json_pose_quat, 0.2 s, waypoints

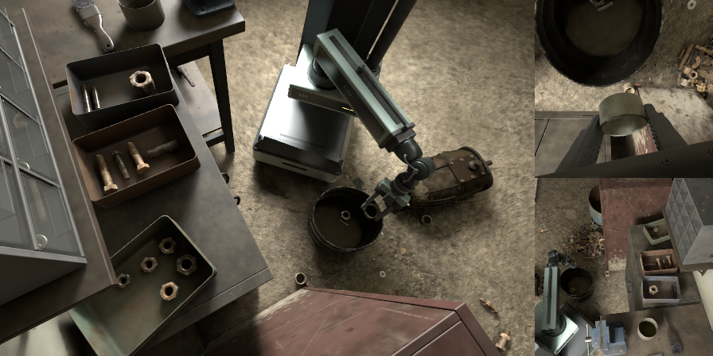R 528 322 470, 42 -21 -88, 44 90 0, 55. Camera 906 -47 1490, -35 -5 -93, -29 95 6
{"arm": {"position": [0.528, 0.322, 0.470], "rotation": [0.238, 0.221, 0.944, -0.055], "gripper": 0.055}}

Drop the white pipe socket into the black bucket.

{"arm": {"position": [0.528, 0.322, 0.420], "rotation": [0.248, 0.221, 0.942, -0.058], "gripper": 0.043}}
